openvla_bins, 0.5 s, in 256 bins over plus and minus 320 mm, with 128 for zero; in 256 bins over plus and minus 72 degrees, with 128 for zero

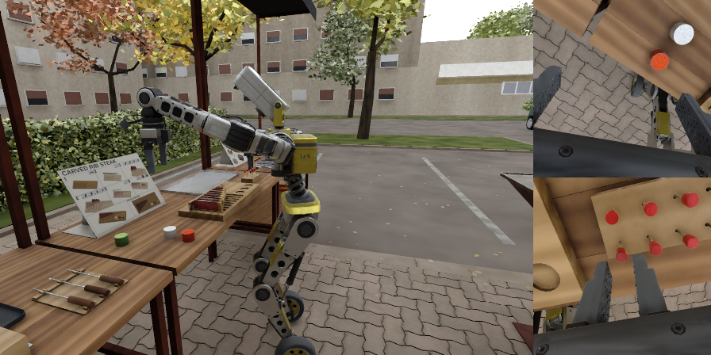R -101 -72 1836, 1 97 26, 30 -25 92, 22. L -348 -39 928, 1 97 26, -4 -26 97, 110. Base. Camera 518, -1 -97 -26

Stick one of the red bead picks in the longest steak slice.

128 141 131 128 128 128 51 128 128 128 128 128 128 255 128 128 128
